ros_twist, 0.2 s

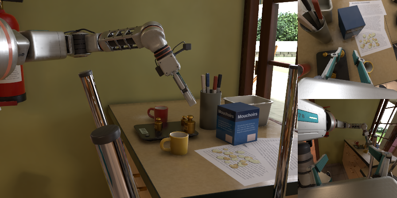R 467 -67 272, -39 92 -7, 85 39 37, 144. L 536 714 152, 48 21 -85, 44 -90 3, 43. Camera 970 -325 421, -49 84 -23, 86 50 0

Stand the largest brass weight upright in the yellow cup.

right_twist: {linear: {x: 0.000, y: 0.000, z: 0.000}, angular: {x: 0.00, y: 0.00, z: 0.00}}
right_gripper: {position: 0.144}
left_twist: {linear: {x: -0.046, y: 0.052, z: -0.008}, angular: {x: 0.15, y: 0.31, z: 0.30}}
left_gripper: {position: 0.043}
